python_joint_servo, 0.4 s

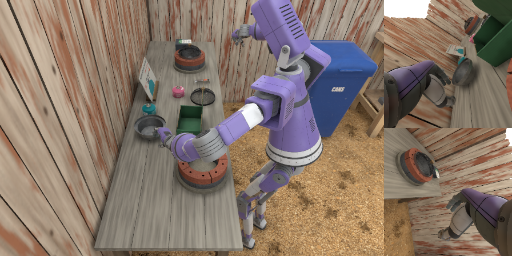R joints 121 62 -120 78 42 -59 42, 572 -559 314, -3 -60 -80, 95 -26 16, 62, tips 15 8 124, 21 85 126, 4 85 125, -12 85 122. L joints 96 85 -125 105 -79 -18 134, 460 376 148, 57 9 -82, -70 58 -42, 36, tips 15 -23 124, 21 -71 125, 4 -76 124, -12 -76 122. Torso joints 512. Base. Camera -264 1036 1109, 46 -59 -67, -78 -62 1
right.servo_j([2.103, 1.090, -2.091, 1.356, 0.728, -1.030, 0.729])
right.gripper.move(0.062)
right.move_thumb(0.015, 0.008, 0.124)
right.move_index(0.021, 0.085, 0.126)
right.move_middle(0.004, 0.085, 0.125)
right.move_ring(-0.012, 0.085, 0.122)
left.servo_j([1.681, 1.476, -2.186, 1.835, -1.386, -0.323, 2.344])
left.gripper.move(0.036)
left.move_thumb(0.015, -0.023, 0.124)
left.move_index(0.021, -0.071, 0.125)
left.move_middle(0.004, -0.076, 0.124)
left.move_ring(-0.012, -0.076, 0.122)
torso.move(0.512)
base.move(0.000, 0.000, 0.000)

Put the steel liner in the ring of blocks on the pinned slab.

right.servo_j([2.107, 1.093, -2.090, 1.359, 0.728, -1.031, 0.727])
left.servo_j([1.555, 1.198, -2.084, 1.642, -1.311, -0.409, 2.628])
left.gripper.move(0.041)
left.move_thumb(0.015, -0.019, 0.124)
left.move_index(0.021, -0.075, 0.126)
left.move_middle(0.004, -0.075, 0.125)
